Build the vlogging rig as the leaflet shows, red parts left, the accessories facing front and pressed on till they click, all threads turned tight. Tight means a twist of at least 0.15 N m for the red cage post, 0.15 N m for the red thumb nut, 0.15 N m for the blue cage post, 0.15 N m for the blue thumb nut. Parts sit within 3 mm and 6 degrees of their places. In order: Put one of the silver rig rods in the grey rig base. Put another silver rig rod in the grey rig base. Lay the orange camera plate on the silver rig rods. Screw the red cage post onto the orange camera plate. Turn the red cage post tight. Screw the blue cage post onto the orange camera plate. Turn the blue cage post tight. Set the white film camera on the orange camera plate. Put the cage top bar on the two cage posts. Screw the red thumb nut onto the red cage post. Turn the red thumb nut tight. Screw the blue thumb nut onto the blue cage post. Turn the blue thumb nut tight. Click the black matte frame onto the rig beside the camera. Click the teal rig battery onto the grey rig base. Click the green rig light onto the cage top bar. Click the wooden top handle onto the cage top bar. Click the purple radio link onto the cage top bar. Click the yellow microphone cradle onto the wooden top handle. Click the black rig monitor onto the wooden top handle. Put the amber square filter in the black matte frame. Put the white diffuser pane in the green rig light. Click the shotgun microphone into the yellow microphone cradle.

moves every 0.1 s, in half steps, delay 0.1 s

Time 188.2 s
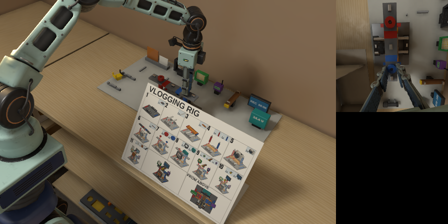C543 R529686480500600500550500587025e448589457

R495496499501614502500
R496496500500616500500
R496496500498618501500e492524518
R497496499501616502500
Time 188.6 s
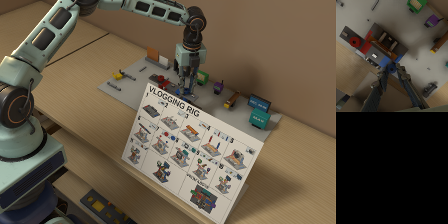C543 R528686479499600500599501517025e446594462

R497496499501590502500
R497496499500542500500
hold
hold
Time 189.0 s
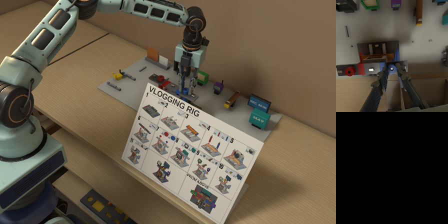C543 R528686479499600501590501456025e444597464

R497496499498500501513
hold
hold
hold
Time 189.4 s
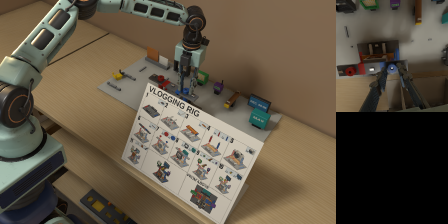C543 R528685479499600500589501455037e444597464

R501502502500490500500
R500498500502450499500e502494496
R502496499502406499500
R502498499500388500500
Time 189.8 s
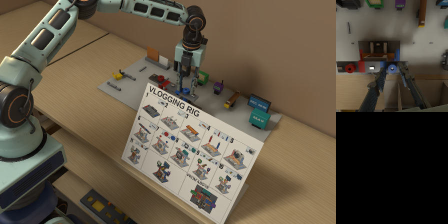C543 R528685479499600500596501470038e445596464

R501498502500384500500
R501500502500384500500e508482486
R500500500500384500500
R500500500499384498500
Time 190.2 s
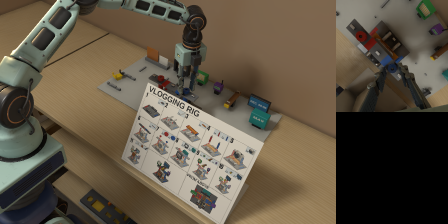C543 R528685479499600500585501553038e447592460

R500498500500382500500
R498498501500382500500e511484482
R500500500500384500500
R500500500500384500500
